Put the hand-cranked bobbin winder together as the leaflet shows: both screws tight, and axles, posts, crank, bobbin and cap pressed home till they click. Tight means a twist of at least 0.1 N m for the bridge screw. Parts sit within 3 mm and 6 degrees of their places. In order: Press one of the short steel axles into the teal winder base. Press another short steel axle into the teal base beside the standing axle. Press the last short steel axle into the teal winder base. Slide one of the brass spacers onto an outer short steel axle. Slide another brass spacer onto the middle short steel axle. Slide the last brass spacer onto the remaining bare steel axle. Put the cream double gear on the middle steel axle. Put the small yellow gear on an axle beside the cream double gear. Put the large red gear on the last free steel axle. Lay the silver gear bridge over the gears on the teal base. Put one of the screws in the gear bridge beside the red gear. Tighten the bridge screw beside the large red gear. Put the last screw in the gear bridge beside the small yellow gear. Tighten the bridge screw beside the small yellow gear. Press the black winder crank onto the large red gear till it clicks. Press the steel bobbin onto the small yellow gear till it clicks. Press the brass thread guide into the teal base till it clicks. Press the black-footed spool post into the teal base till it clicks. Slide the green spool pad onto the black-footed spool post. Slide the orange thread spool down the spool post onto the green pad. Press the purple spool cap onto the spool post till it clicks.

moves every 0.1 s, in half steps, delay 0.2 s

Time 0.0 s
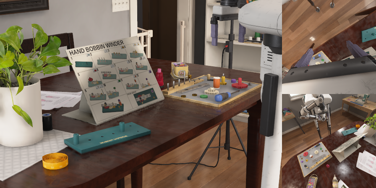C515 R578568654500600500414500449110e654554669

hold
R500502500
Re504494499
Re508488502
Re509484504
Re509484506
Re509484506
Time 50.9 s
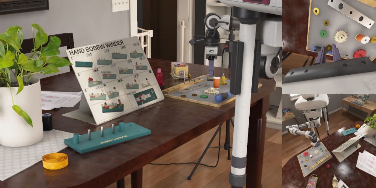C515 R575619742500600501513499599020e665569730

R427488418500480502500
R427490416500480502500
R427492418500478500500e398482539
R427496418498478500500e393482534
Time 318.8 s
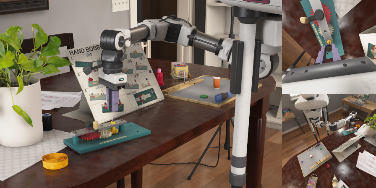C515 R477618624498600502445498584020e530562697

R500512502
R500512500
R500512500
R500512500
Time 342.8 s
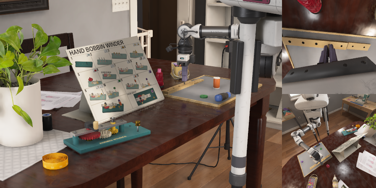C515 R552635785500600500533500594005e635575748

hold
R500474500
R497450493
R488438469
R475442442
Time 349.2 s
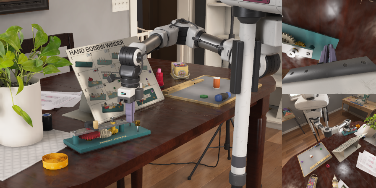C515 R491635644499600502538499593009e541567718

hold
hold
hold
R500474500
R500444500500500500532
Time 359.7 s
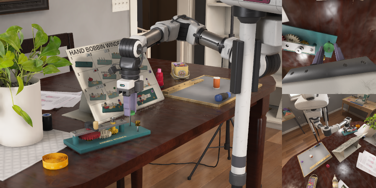C515 R491631644499600502545499589033e541565718

R500532500
hold
hold
R500500500
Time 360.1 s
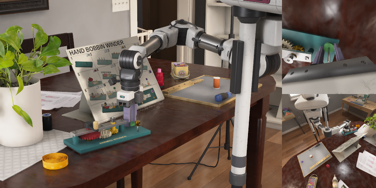C515 R491639644499600502546499589033e541568718

hold
R500500500500500500511
hold
hold
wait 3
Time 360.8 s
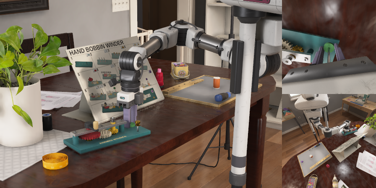C515 R491639644499600502546499589044e541568718

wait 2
R500474500
R500446500
R500420500
R505410507
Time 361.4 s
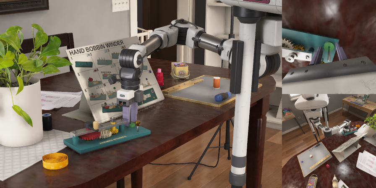C515 R491634644498600502545499589044e541566718

R524422533
R543446560e557480550
R556470576e571494563
R562488586500502498500
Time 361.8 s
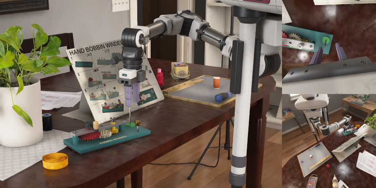C515 R496618651498600502545499589044e549558723

R564496588
R566500587
R566502587
R564500588
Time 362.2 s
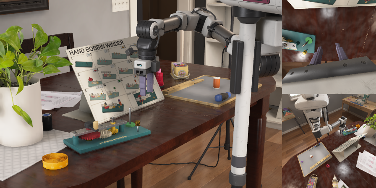C515 R510616669499600502546499589044e568558738

R564500588e609522546
R564500588
R564500588500502498500
R564502588
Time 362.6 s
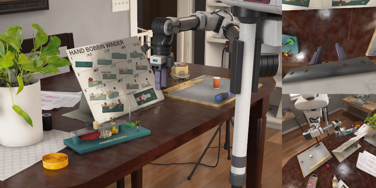C515 R524616688498600501546500589044e592562747

R564502586
R564500586
R564500588e609532497
R564500588
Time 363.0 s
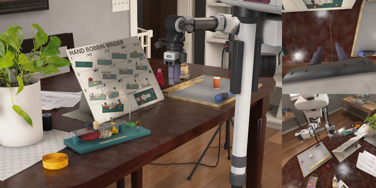C515 R538616707499600501547499588044e617567750

R564502588
R564504588500502498500e600492469
R564508586e593486464
R566508587e580510467
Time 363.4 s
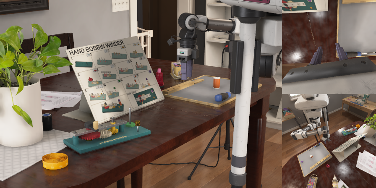C515 R552616726499600501547500588044e639571746

R564508588e567524471
R564510588
R564510586
R564510586500502500500e546486466
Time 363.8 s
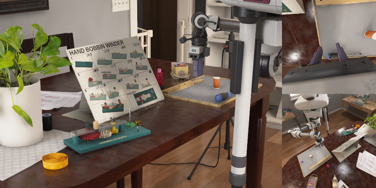C515 R566618745500600500548500588044e655575739

R564510586e541480467
R564508586e531496476
R561508584
R556508576
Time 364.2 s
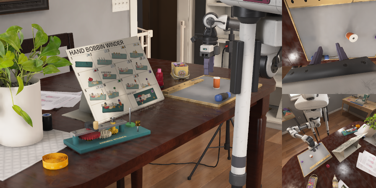C515 R580620764499600500548500588044e664574732

R545506560500500498500
R532504543
R516502524
hold
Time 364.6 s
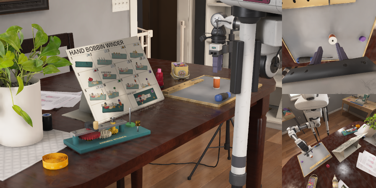C515 R590622777500600500548500588044e666575731

hold
hold
hold
hold
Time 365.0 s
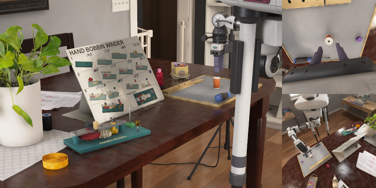C515 R591622778500600500548500588044e666575731

R495520505
R490540508
R491548506
R495546503
R500542500
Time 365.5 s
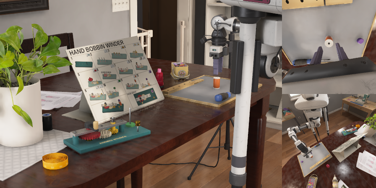C515 R589627779500600500548500588044e665578732

R500536500
R500524500
hold
hold
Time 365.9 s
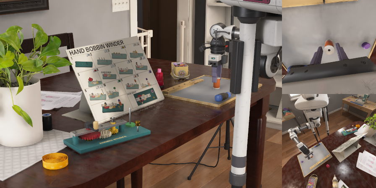C515 R589636779500600500548500588044e666582732

R500498500500502500460
R500498500500502500460
R500500500500500500460
hold
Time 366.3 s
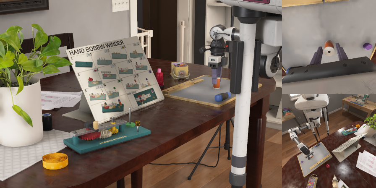C515 R589636779500600500549500587044e666582732

hold
R500500500500500500467
hold
hold
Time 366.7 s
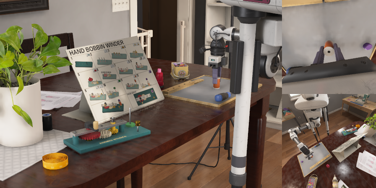C515 R589636779500600500549500587030e666582732

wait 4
R498474498
R494450491
R476444467
R455454438
R444464422500498500500
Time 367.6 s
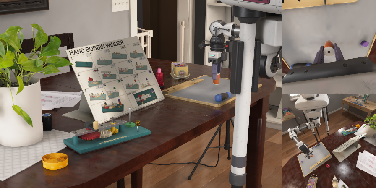C515 R587628776500600500549500587030e665578732

R440470414
R438472414e472486519
R438472414
R438472414
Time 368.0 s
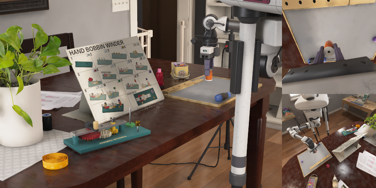C515 R574621758500600501548499588030e660573735

R438472412
R438472412500498502500
R438474414
R438474414
